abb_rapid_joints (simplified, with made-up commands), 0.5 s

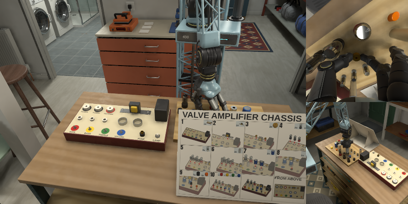R joints -6 39 9 126 -17 14 -37, 559 111 51, 2 4 -100, 41 91 5, 17, tips 0 -23 175, 30 100 174, 0 18 177, -30 100 174. Torso joints 558. Base. Camera 1363 160 708, -74 -29 -61, -33 94 -5
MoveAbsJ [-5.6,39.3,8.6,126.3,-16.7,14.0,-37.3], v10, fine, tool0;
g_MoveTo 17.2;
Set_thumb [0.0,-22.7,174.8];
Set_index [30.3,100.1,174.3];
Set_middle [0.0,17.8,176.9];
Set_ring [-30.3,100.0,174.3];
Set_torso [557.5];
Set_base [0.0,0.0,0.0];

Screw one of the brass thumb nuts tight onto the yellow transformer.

MoveAbsJ [0.4,29.1,14.3,126.8,-13.7,23.8,-38.7], v200, fine, tool0;
g_MoveTo 2.6;
Set_thumb [0.0,-5.8,168.3];
Set_index [30.3,97.9,175.4];
Set_middle [0.0,-8.0,165.6];
Set_ring [-30.3,97.8,175.4];
